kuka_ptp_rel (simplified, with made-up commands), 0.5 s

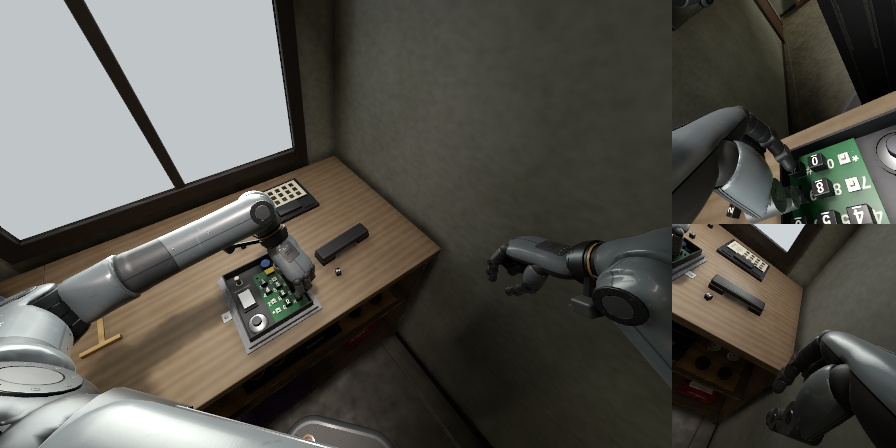R joints -9 58 3 142 60 -73 6, 436 -250 195, 0 0 -100, 82 57 0, 7, tips 17 30 124, 25 63 125, 6 44 75, -13 40 67. L joints 19 56 -33 115 93 -83 -74, 412 174 59, 0 -1 -100, 46 89 -1, 8, tips 16 -28 124, 25 -60 124, 6 -44 75, -13 -40 67. Torso joints 690. Base. Head 11 48. Camera 124 14 643, 65 13 -75, 20 -98 0

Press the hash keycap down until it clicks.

R: PTP_REL {A1 -0.55, A2 -0.08, A3 0.56, A4 0.39, A5 0.11, A6 -0.02, A7 -0.12}
R: GRIP(7.6)
L: PTP_REL {A1 0.23, A2 1.17, A3 1.45, A4 2.09, A5 1.35, A6 -0.85, A7 1.64}
L: GRIP(7.5)
L: SET_thumb({thumb_x 0.7, thumb_y -1.1, thumb_z 0.2})
L: SET_index({index_x 0.4, index_y -1.5, index_z -0.1})
